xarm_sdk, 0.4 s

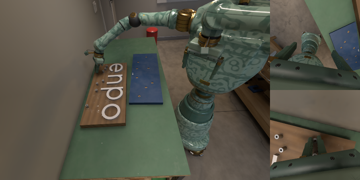R 456 -701 67, 37 -12 -92, -35 -94 -1, 15. L 348 -17 333, 0 0 -100, 0 -100 0, 110. Base. Camera 842 97 698, -48 -49 -73, -66 75 -6
right.set_servo_cartesian([455.8, -701.2, 67.4, -179.1, -22.8, -20.6])
right.set_gripper_position(114)
left.set_servo_cartesian([348.4, -16.6, 333.2, -180.0, 0.1, 0.0])
left.set_gripper_position(850)
base.move(0.0, 0.0, 0.0)

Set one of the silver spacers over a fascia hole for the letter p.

right.set_servo_cartesian([437.3, -674.7, 102.9, -179.2, -22.8, -17.3])
right.set_gripper_position(0)
left.set_servo_cartesian([348.3, -16.4, 333.2, -180.0, 0.0, 0.0])
base.move(0.1, -0.1, 0.0)
